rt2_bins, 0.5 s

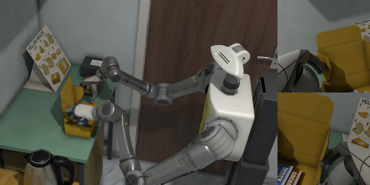R 716 -241 81, -1 34 -94, 99 -15 -6, 43, tips 14 22 135, 25 80 135, 7 81 135, -11 43 71. L 710 -57 118, 38 -38 -84, -92 -13 -36, 63, tips 12 -11 134, 25 -89 135, 7 -91 136, -11 -43 72. Base. Camera 273 1370 1347, 9 -81 -58, -98 -16 8

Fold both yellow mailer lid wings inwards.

0 128 128 128 128 128 128 130 128 127 128 128 130 128 128 128 128 128 128 128 158 110 115 133 97 143 98 128 128 128 128 126 129 128 128 128 128 128 128 128 128 128
